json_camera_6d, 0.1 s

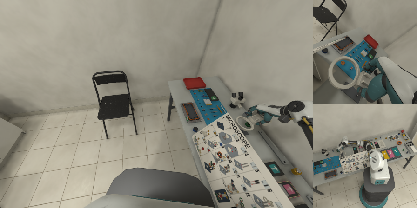R 542 85 631, 0 65 76, -31 -72 62, 37, tips 15 21 124, 23 73 125, 6 73 125, -10 43 56, -22 42 51. Base. Camera 782, -1 -65 -76
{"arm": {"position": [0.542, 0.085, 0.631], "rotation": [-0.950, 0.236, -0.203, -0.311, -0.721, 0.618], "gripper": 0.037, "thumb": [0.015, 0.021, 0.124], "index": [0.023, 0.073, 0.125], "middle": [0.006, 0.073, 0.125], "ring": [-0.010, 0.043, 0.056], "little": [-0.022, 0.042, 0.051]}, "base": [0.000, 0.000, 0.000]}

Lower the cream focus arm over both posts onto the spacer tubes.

{"arm": {"position": [0.541, 0.085, 0.629], "rotation": [-0.951, 0.237, -0.201, -0.311, -0.724, 0.616], "gripper": 0.022, "thumb": [0.020, 0.070, 0.101], "index": [0.021, 0.045, 0.116], "middle": [0.005, 0.048, 0.115], "ring": [-0.010, 0.043, 0.056], "little": [-0.021, 0.041, 0.051]}, "base": [-0.048, 0.003, -0.057]}
